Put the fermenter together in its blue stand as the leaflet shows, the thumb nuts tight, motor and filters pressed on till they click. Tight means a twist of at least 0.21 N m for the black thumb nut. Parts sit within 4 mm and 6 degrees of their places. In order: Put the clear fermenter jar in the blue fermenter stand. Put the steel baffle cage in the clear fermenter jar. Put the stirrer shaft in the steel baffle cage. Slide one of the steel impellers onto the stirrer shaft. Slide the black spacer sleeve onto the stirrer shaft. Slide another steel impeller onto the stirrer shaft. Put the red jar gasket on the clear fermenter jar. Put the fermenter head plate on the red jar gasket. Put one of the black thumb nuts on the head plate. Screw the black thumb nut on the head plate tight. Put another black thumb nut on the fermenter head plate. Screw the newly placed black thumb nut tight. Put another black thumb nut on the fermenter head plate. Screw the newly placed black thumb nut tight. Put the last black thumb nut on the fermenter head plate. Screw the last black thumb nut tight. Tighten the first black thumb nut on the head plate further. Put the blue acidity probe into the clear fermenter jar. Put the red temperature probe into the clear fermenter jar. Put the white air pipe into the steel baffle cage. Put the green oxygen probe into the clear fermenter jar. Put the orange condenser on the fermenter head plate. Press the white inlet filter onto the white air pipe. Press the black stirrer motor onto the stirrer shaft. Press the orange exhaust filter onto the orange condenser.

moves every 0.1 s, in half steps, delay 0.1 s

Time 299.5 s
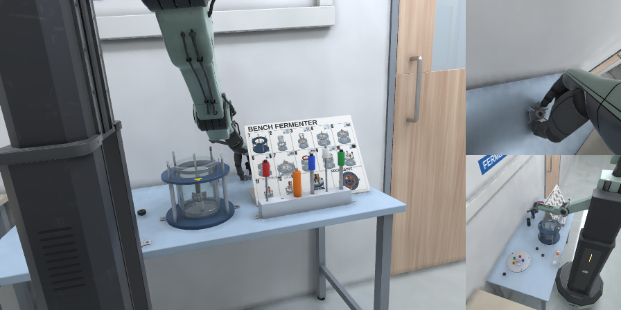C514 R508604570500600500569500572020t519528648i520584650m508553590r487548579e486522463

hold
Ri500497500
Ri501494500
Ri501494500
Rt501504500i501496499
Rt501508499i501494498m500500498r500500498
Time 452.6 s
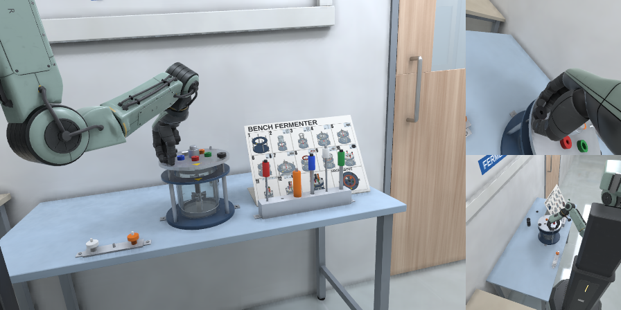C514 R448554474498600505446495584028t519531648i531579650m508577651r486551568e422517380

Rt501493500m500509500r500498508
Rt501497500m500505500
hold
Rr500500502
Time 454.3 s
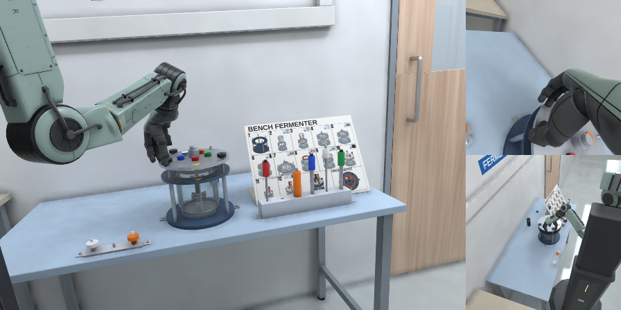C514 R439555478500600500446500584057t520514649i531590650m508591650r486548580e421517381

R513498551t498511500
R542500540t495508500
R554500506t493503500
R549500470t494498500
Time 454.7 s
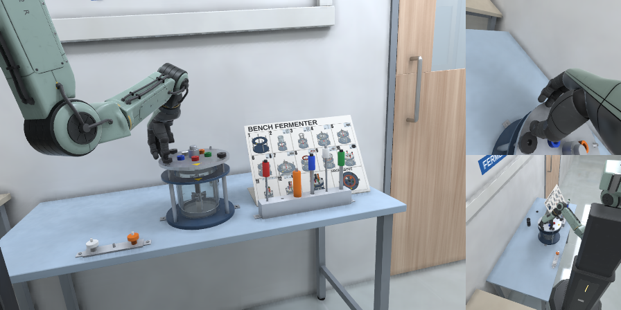C514 R442555487501600500447500585044t521528649i531590650m508591650r486548580e424516388

R520500449t498496500
R487500446t500493500
R459500467t504493500
R444500493t509496501
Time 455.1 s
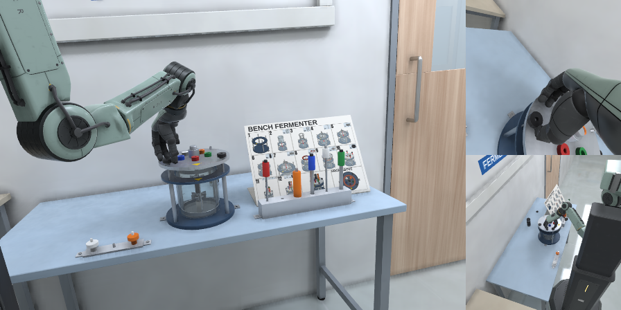C514 R445555478500600501446500584050t510521648i531590650m508591650r486548580e423517384

R453500526t512503501
R476500551499500502500t509510500
R512500553t503512499
R540500539t498511499
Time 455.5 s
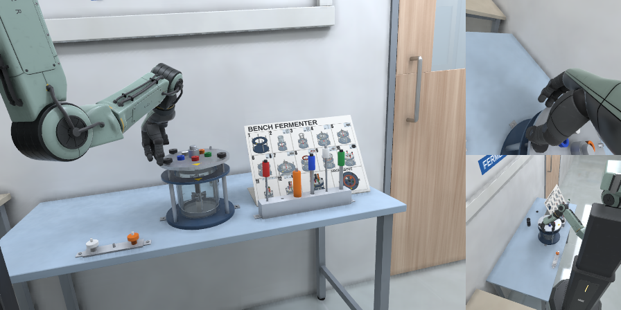C514 R437555483500600499446501584053t527518649i531590650m508591650r486548580e422517384

R554500506t493505500
R550500473t491499501
R522502448t493493501
R489502443t497488502
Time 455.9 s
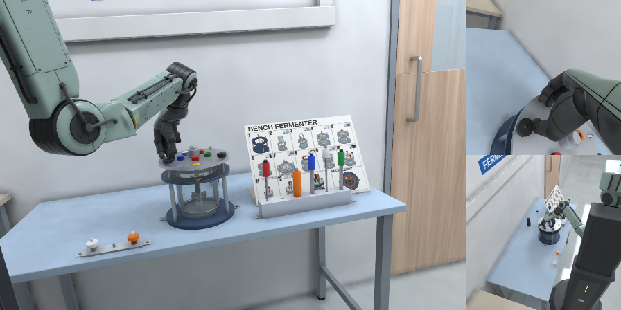C514 R447555483500600500446500584039t518533647i531590650m508591650r486548580e425516388

R459502463t503487502
R443502486t509492501
R459502500t511500501
R484500504t508506500
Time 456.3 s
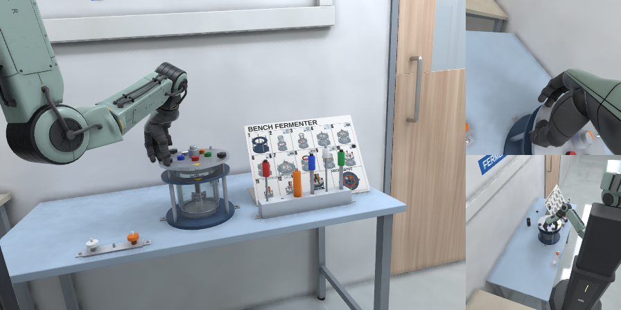C514 R440555477500600500446500584057t517514649i531590650m508591650r486548580e421517381

Rt504506500
Rt500504500
Rt498503500
hold
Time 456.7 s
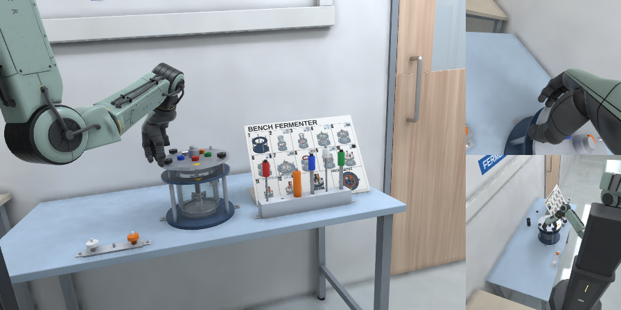C514 R439555477500600500446500584051t522520649i531590650m508591650r486548580e421517380

hold
Rt498500499
R500498500
hold
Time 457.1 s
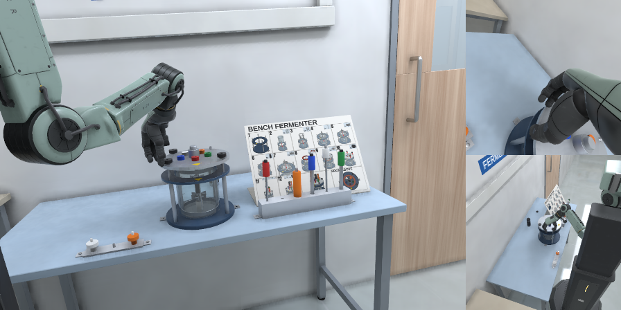C514 R439555477500600500446500584050t520521649i531590650m508591650r486548580e421517380

Rt499501500
R500500500
R497500514t499501500
R492500539
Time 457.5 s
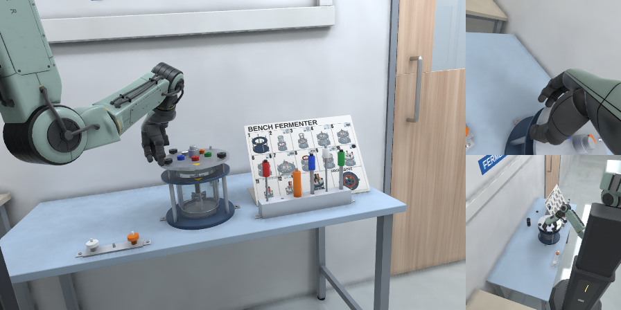C514 R438555477500600500446500584050t520521649i531590650m508591650r486548580e420517380

R502500549t498502500
R529500546
R550500521t493501500
R554500487t492497500
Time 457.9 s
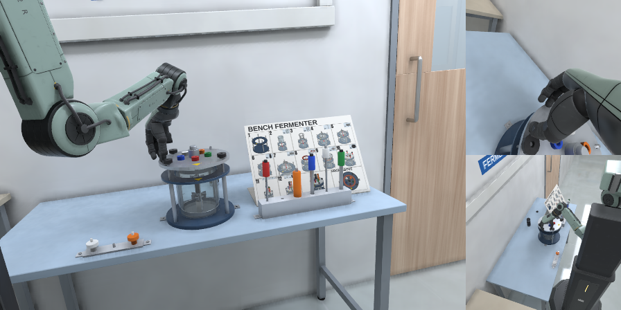C514 R441555486500600499447500585045t523526648i531590650m508591650r486548580e424516387

R534502460t494494500
R504502445t498492501
R473500455t501494501
R449500480t505496501
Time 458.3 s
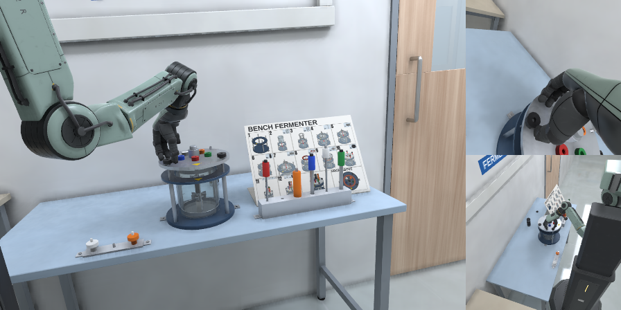C514 R446555478499600500446499584050t512521648i531590650m508591650r486548580e424516385

R449500513t507500500
R466500540t508506500
R495500553t504510500
R528500548t500512499
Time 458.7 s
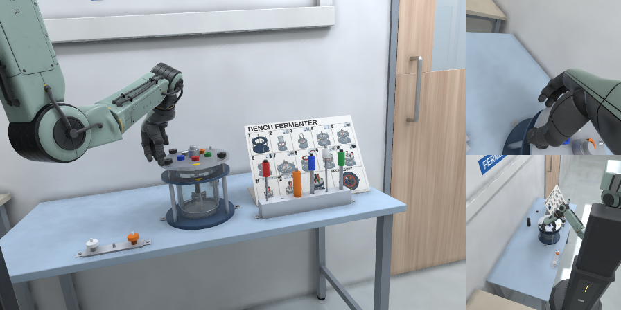C514 R437555481500600499446500584057t523514649i531590650m508591650r486548580e421517382

R548500525t494510499
R556500490t491503499
R538500462t491496500
R507502444t494491501
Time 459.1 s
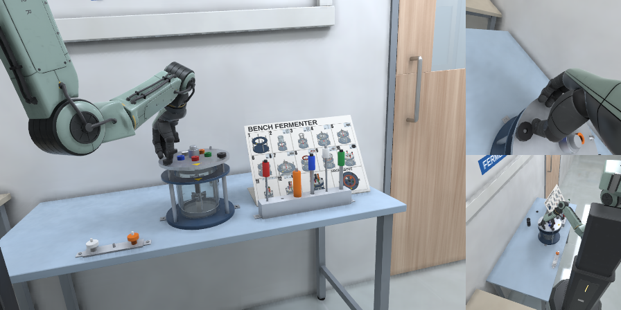C514 R446554484500600500447500585039t520533647i531590650m508591650r486548580e425516389

R474502453t499488502
R448502475t506487502
R444502505t511492502
R455504534t516501502
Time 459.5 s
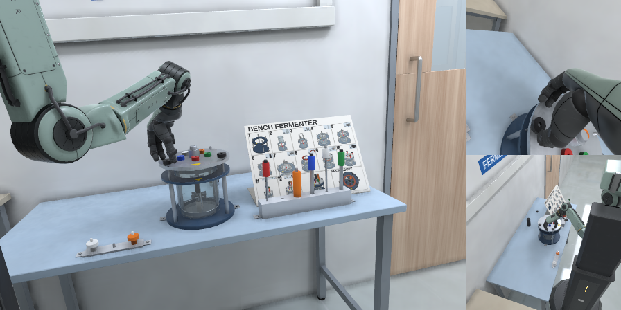C514 R442554478500600500446500584059t502512647i531590650m508591650r486548580e422517382

R482504547t521512503
R511504545t525523503
R527506529t523532501
R533506503t516539499
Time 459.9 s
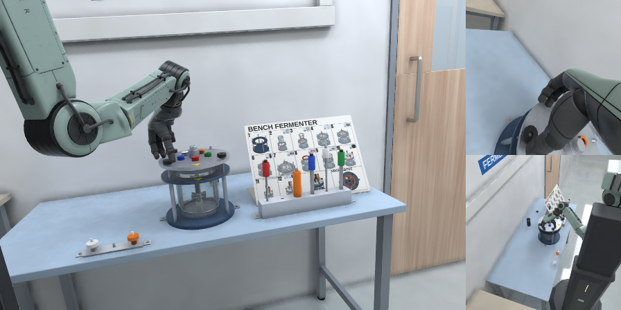C514 R443554484501600499446502584077t519495648i531590650m508591650r486548580e424516388

R521506475t509543497
R499504458t505540495
R488504456t503534495
R492506466t505526495
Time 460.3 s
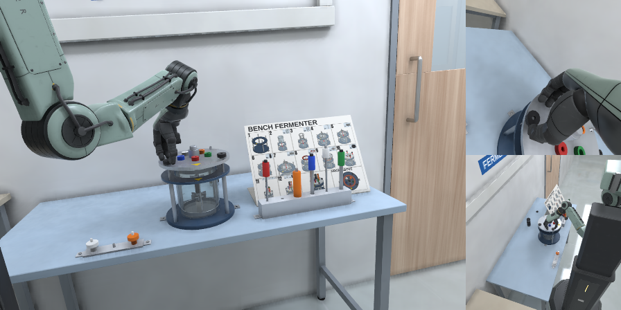C514 R448555478500600500446500584047t522524648i531590650m508591650r486548580e424516385

R495504476t507519496
Rt507512497
R493502496t507507499
Rt506503500
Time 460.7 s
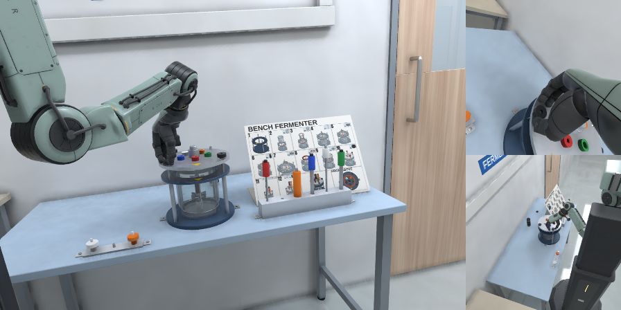C514 R448555474500600500446500584035t521536646i531590650m508591650r486548580e422517381

Rt504501500
Rt500496501
Rt498494501i500501500
Rt497492501
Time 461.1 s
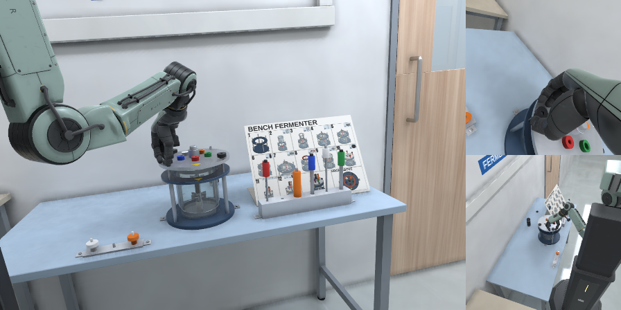C514 R447555473500600500446500584036t526535647i531590650m508591650r486548580e422517381

Rt495490501
Rt495499501i500497500m500497500
Ri500495500m500495500
Rt498503500m500495500
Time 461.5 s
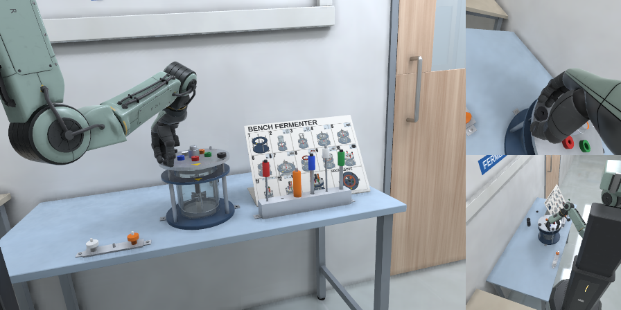C514 R447555473499600500446500584042t521527648i531589650m508589650r486548580e422517381

Rt499503500i500495500m500495500
Rt499503500i500495500m500495500
Ri500495500m500495500
Rt500503500i500495500m500495500
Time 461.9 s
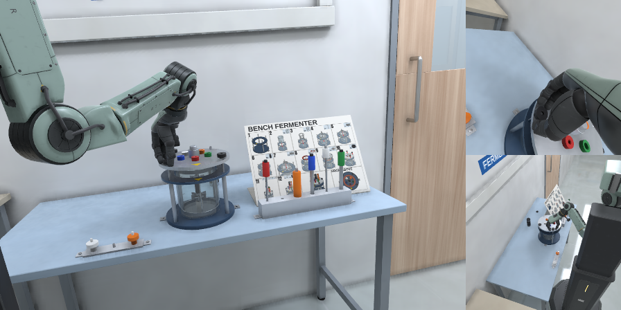C514 R447555473499600500446500584032t519532648i531583650m508583650r486548580e422517381

Rt500503500i500495500m500495500
Rt500503500i500494500m500495500
Rt500498500i500494500m500495500
Ri500494500m500495500
